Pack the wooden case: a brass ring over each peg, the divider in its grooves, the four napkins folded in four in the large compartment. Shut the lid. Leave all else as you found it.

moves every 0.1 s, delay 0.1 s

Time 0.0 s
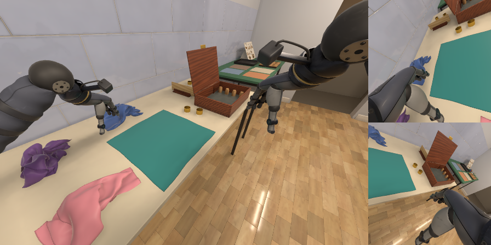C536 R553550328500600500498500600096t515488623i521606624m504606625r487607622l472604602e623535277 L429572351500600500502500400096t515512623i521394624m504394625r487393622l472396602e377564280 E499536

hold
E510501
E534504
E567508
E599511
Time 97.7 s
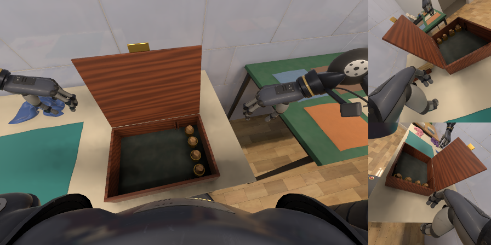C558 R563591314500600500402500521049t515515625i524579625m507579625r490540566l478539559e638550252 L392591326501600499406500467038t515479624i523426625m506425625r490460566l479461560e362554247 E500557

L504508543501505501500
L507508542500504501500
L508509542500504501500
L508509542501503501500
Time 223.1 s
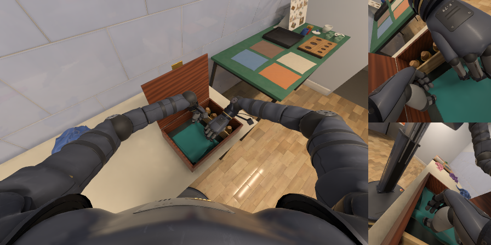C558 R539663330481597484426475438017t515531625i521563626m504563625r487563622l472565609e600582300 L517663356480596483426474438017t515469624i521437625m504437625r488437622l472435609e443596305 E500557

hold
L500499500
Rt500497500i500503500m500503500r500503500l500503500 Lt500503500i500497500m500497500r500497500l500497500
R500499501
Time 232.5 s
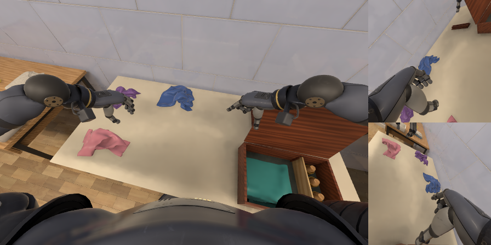C558 R555602321499600500429499570072t515487623i515605624m506544574r490540566l478539560e637549257 L442602323500600500437500423044t515483624i521424625m504423625r487423622l472421609e364561254 E500557

R500517500e500517500 L500517500e500517500
R500517500e500518500 L500517500e500517500
R500516500e500517500 L500516500e500516500
R500516500e500516500 L500516500e500516500
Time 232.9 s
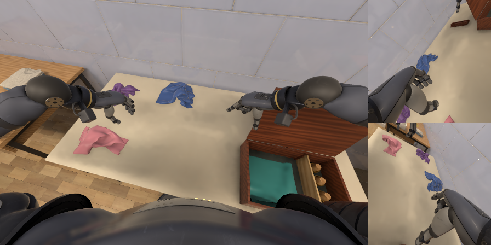C558 R555602321499600500429499570072t515487623i515605624m506544574r490540566l478539560e637548257 L442602323500600500437500423044t515483624i521424625m504423625r487423622l472421609e364560255 E500557

R500514499e500516500 L500514500e500516501
R500508499e500514499 L500508500e500515501
R500502500
hold
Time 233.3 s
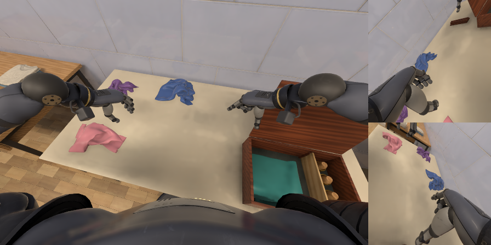C558 R555600321500600500429499570072t515487623i515605624m506544574r490540566l478539560e637548257 L442600323500600500437500423044t515483624i521424625m504423625r487423622l472421609e364560255 E500557

hold
L500501499
hold
B500500497
B500500490
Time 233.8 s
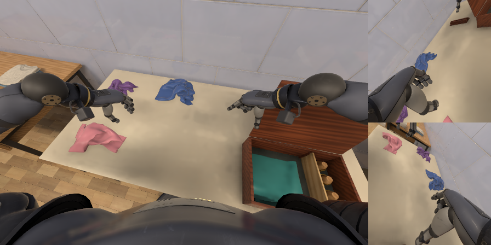C558 R555600321500600500429499570072t515487623i515605624m506544574r490540566l478539560e637548257 L442600323500600500437500423044t515483624i521424625m504423625r487423622l472421609e364560255 E500557

B500500479
L501500500 B500500469
R502500500 B500500460
L501500501 B500500451
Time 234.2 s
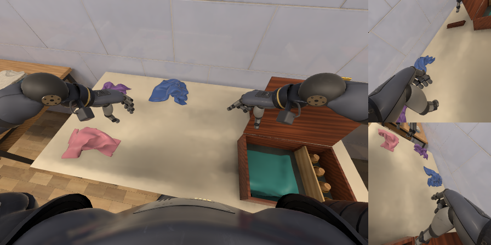C558 R555600321500600500429500570072t515487623i515605624m506544574r490540566l478539560e637548259 L442601323500600500437500423044t515483624i521424625m504423625r487423622l472421609e364560253 E500557

R501500499 B500500443
L501500500 B500500436
B500500431
B500500426
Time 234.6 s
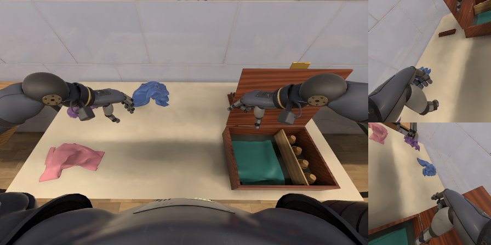C558 R555600321500600500429499570072t515487623i515605624m506544574r490540566l478539560e637549257 L442601323500600500437500423044t515483624i521424625m504423625r487423622l472421609e364561255 E500557

B500500423
B500500421
B500500421
B500500422
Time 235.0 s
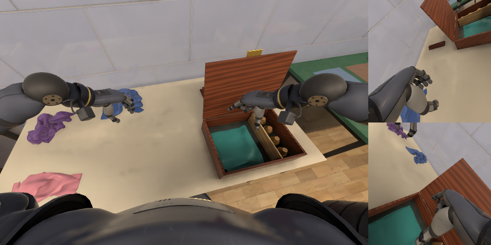C558 R555600321499600500429499570072t515487623i515605624m506544574r490540566l478539560e637549256 L442601323500600500437500423044t515483624i521424625m504423625r487423622l472421609e364561255 E500557

B500500424
B500500427
B500500432
B500500438
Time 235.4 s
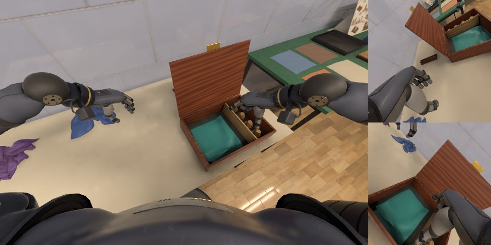C558 R555600321499600500429499570072t515487623i515605624m506544574r490540566l478539560e636549260 L442601323500600500437500423044t515483624i521424625m504423625r487423622l472421609e363561251 E500557

B500500445
B500500453
B500500463
B500500472
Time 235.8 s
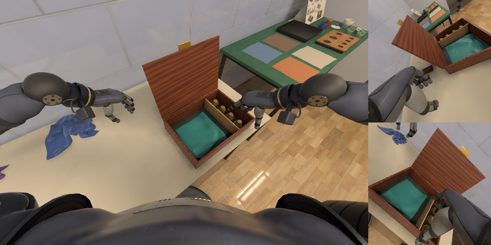C558 R555600321499600500429499570072t515487623i515605624m506544574r490540566l478539560e637549257 L442601323500600500437500423044t515483624i521424625m504423625r487423622l472421609e364561255 E500557

R499500500 B500500482
L499500499 B500500491
R499500501 L498500499
hold
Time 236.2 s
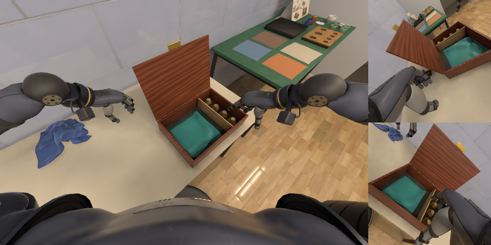C558 R555600321499600500429499570072t515487623i515605624m506544574r490540566l478539560e637549257 L442601323500600500437500423044t515483624i521424625m504423625r487423622l472421609e364560255 E500557

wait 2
Lt500501500i500499501
Lt500506501i499493502m500508497r500503499
Lt500515501i497483501m501525482r501521490l502512498
Lt500523500i495478499m502529466r502535470l505530487
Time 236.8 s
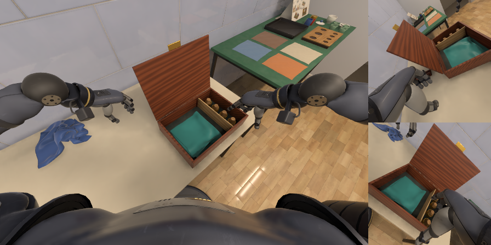C558 R555600321499600500429499570072t515487623i515605624m506544574r490540566l478539560e637549257 L442601323500600500437500423046t515484625i521421626m504425625r487423621l472421609e364560255 E500557

Lt500523498i495479497m502522456r502531453l507538466
Lm501509472r502515461l504525456
Lm500502486l501509470
Lm500500495l500500487
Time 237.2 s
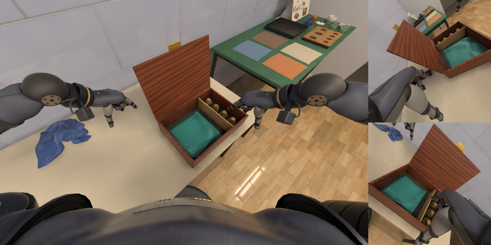C558 R555600321500600500429499570072t515487623i515605624m506544574r490540566l478539560e637549257 L442601323500600500437500423069t515510624i515396624m506456579r490461575l479462576e364560255 E500557

L501500500r500499495l501500495
Ll500499496
Ll500499497
hold
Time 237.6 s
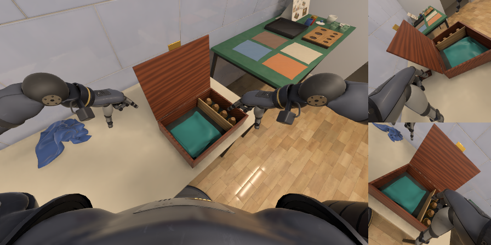C558 R555600321500600500429499570072t515487623i515605624m506544574r490540566l478539560e637549257 L442601323500600500437500423072t515512623i515394624m506456575r490460567l479462561e364561255 E500557

hold
L496501500500501500500t500499500i500501500
L491503500t500497501i500503501
L485505500500501500500
L481506500500502500500t500496501i500504501
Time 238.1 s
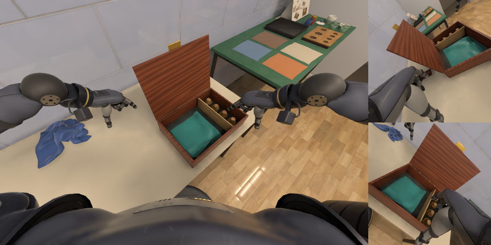C558 R555600321499600500429499570072t515487623i515605624m506544574r490540566l478539560e637549257 L440601323500600500436500423070t515511623i515396624m506456574r490460566l479461559e363559253 E500557

L478507500500503500500
L477508500500503500500t500495500i500505500
L477508500500503500500t500495501i500506501
L478508500500502500500t500486502i500515502m500500497r500500497l500500498
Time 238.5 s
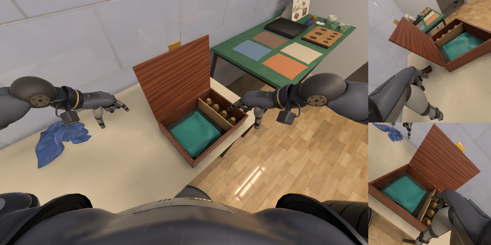C558 R555600321499600500429499570072t515487623i515605624m506544574r490540566l478539560e637549257 L431604323500600500433500426062t515506624i515401625m506456574r490460566l479461559e362554246 E500557

L478508500500502500500t500498500i500503500m500501500r499500500l501500500
L478508500500503500500t500491501i500510501m500500498r500500499l500500499
L477508500500503500500t500504499i500497499m500500501r500500502l500500501
L477508500500502500500t500501499i500501499m500500501
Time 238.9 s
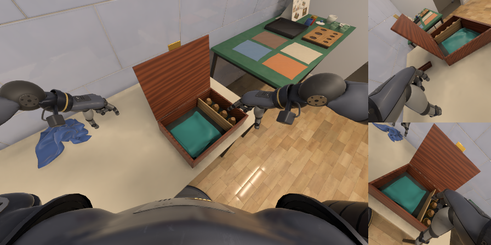C558 R555600321499600500429499570072t515487623i515605624m506544574r490540566l478539560e637549257 L421608323500600500430500428049t515498625i515411626m506457573r490460565l479461559e361549240 E500557

L477508500500503500500i500498499r500500501
L478508500500503500500t500499499i500503499
L478508500500503500500t500497500
L477507500500503500500t500496500i500505500
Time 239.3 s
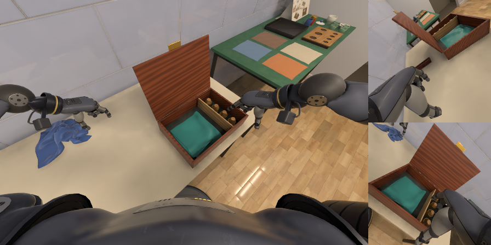C558 R555600321499600500429499570072t515487623i515605624m506544574r490540566l478539560e637549257 L411611323500600500427500431049t515498624i515412625m506457574r490460566l478461559e362546237 E500557

L477507500500502500500t500495500
L478508500500502500500t500492500i500505500
L478509500500503500500t500496500
L477509500500503500500t500496500i500505500
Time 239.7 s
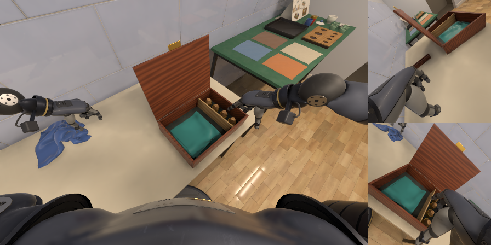C558 R555600321499600500429499570072t515487623i515605624m506544574r490540566l478539560e637549257 L401615323500600500425501434040t515492624i515417625m506457574r490460566l478461559e362544236 E500557

L477511501500503500500t500497500
L476514501t500496500i500505500
L476516502500503501500t500496500
L475518502500503501500t500496500i500505500
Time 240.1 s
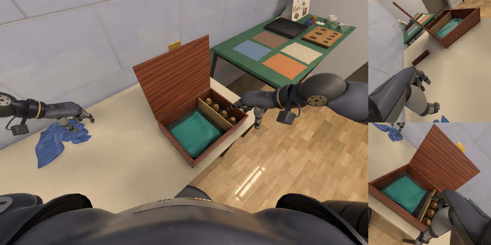C558 R555600321499600500429499570072t515487623i515605624m506544574r490540566l478539560e637549257 L390621323500600500422501438032t515487624i515423625m506457574r490460566l478461559e361546237 E500557

L475520502500503500500t500496500
L475520502500503500500t500496500i500504500
L475519502500503500500t500495500i500504500
L477520502500502500500t500495500i500504500
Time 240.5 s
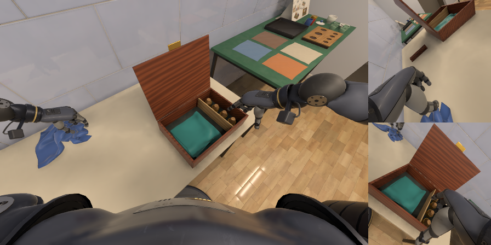C558 R555600321499600500429499570072t515487623i515605624m506544574r490540566l478539560e637549257 L380628324500600500419501441026t515483624i515427625m506457574r490460566l478461559e361550240 E500557

L481521501500502500500t500495500
L486521501t500495500i499502500
L492520501t500497500i500503500
L497519500t501487497i502514497m500500498r500500498l501500499
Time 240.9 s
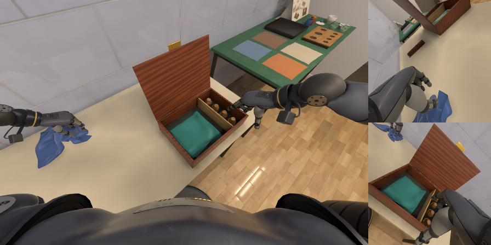C558 R555600321500600500429499570072t515487623i515605624m506544574r490540566l478539560e637549257 L372637324501600500417501444018t515477625i515431625m506457574r490460566l478461559e362556244 E500557

L499515500t500495499i500505499m500499500r500500499l501500500
L500509500t500501500i499497500m500500501r500500501
L500504500r500500501l500500501
Li499495501
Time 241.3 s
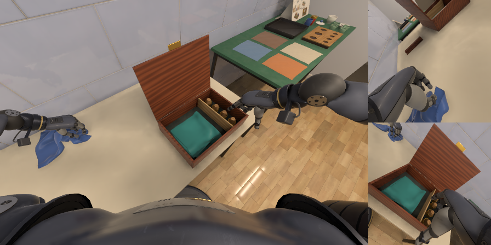C558 R555600321500600500429499570072t515487623i515605624m506544574r490540566l478539560e637549257 L371644324501600500417501444009t515471623i516437624m506456574r490460566l479461559e362559246 E500557

hold
hold
L500502500500501500500
L499505500
L499509500500501500500
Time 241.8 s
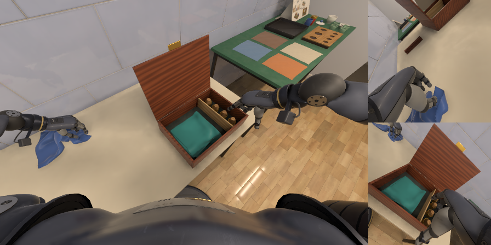C558 R555600321500600500429499570072t515487623i515605624m506544574r490540566l478539560e637549257 L370645325501600501417501445015t515474624i515432625m506457575r490460566l479461560e363560247 E500557

L499512501500502500500
L499512501
L499510500
L499509500
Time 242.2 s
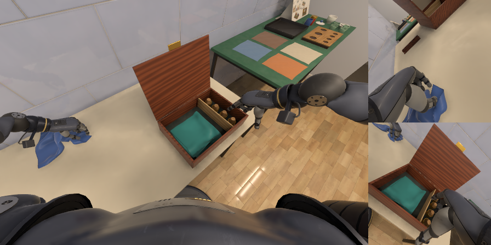C558 R555600321500600500429499570072t515487623i515605624m506544574r490540566l478539560e637549257 L370650325501600500416501446015t515474624i515432625m506457575r490460566l479461560e363563248 E500557

L500508500
L500506500
L500504500
hold
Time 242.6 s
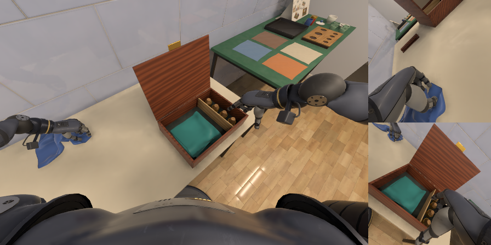C558 R555600321499600500429499570072t515487623i515605624m506544574r490540566l478539560e637549257 L370652325501600501416501446015t515474624i515432625m506457575r490460566l479461560e364565249 E500557

hold
hold
Lt499496500i500504500
hold
Li500505500
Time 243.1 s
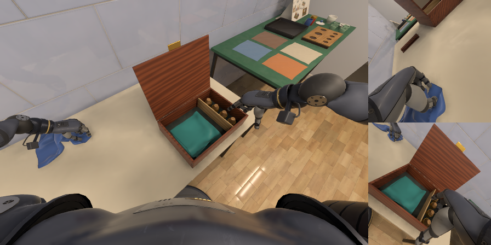C558 R555600321499600500429499570072t515487623i515605624m506544574r490540566l478539560e637549257 L369652325501600501416501446012t515472624i515434625m506457574r490460566l479461560e363565249 E500557

Lt500496500i500505500
Lt500496500i500505500
Lt500496500i501505500
Lt500496500i501506500
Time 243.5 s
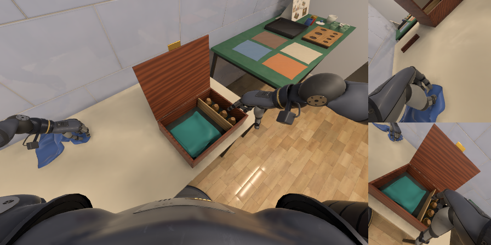C558 R555600321499600500429499570072t515487623i515605624m506544574r490540566l478539560e637549257 L370652325501600501416501446006t515469624i515439626m506457574r490460566l479461560e363565249 E500557

Lt500496500i501506500
Lt500496500i501506500
L499504498t500496500i501507499
Lt500496500i501507499
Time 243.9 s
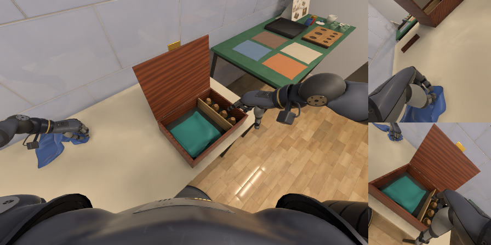C558 R555600321499600500429499570072t515487623i515605624m506544574r490540566l478539560e637549257 L370652325501600501416501446000t515464624i516445626m506457574r490460566l479461560e363565249 E500557

Lt500496500i501506499
Lt500496500i500505499
Lt500496500
L501504500t500495500
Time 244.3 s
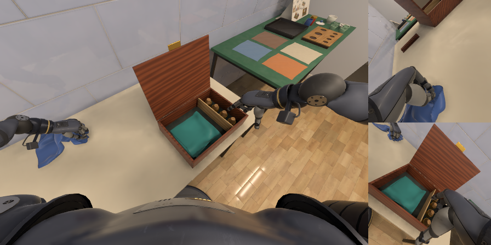C558 R555600321499600500429499570072t515487623i515605624m506544574r490540566l478539560e637549257 L369652325501600501416501446000t515461625i517450625m506457574r490460566l479461560e363565249 E500557

Lt500494500
Lt501493499i501504499
Li500501500
L501504501t502484493i503515494m500500498r500500499l500500499
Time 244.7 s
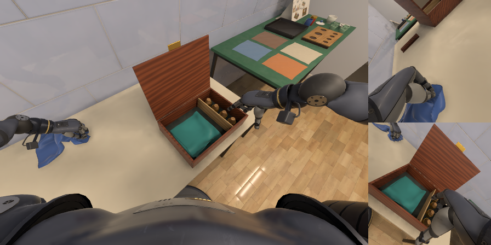C558 R555600321499600500429499570072t515487623i515605624m506544574r490540566l478539560e637549257 L369652325500600501416501446000t515459626i517448626m506457575r490460566l479461560e363565249 E500557

Lt503472487i505527487m500500497r500500497l500500497
Lt505464480i507536479m500500497l501500497
R500500500 Li505535479m500500497r500500497
Lm500500497r500500497l501499498
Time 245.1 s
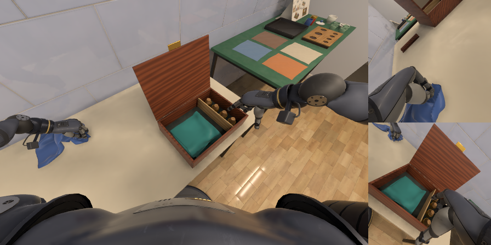C558 R555600321499600500429499570072t515487623i515605624m506544574r490540566l478539560e637549257 L370652325501600501416501446000t511456624i517451625m506457571r490460563l479461557e364565249 E500557

Lt510466483m500500497l500500498
L499501499t510476488i504518487m500500497r500500497l500500498
R500500500 L500500499m500500497r500500497l500500498
Lm500500497l500499498
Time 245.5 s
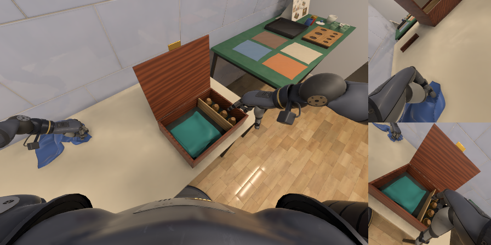C558 R555600321500600500429499570072t515487623i515605624m506544574r490540566l478539560e637549257 L370653325501600501416501446000t508446620i520465619m506455569r490460560l479460555e364565249 E500557

Lt511476487m500500497r500499498l500499498
Lm500500497r500499498l500499498
Lm500500497
Lr500499499l500499499
Ll500499499
Lr499499499
L500499500r499499499
L500497500r499498499
